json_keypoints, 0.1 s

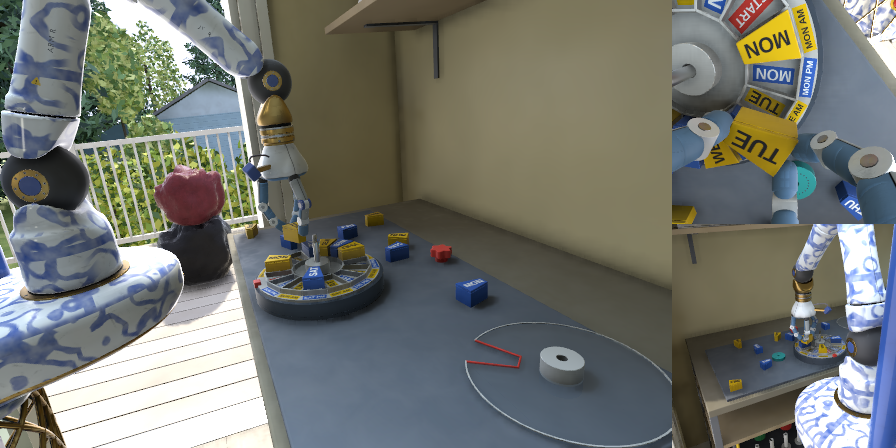R 399 -146 114, 0 -1 -100, 6 100 -1, 32, tips 0 -46 147, 11 7 146, -11 7 147. Base. Camera 44 -768 318, 57 77 -29, 78 -62 -10
{"arm": {"points": [398.5, -144.8, 233.9, 397.4, -171.6, 114.1, 400.4, -119.5, 113.8], "thumb": [0.0, -46.2, 146.6], "index": [11.1, 6.9, 146.3], "middle": [-11.1, 7.1, 146.5]}, "base": [0.0, 0.0, 0.000]}

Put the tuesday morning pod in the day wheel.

{"arm": {"points": [396.1, -148.4, 229.4, 394.7, -168.1, 109.6, 396.8, -130.9, 109.2], "thumb": [0.0, -34.7, 144.7], "index": [7.5, 0.1, 143.2], "middle": [-7.3, 0.5, 143.7]}}
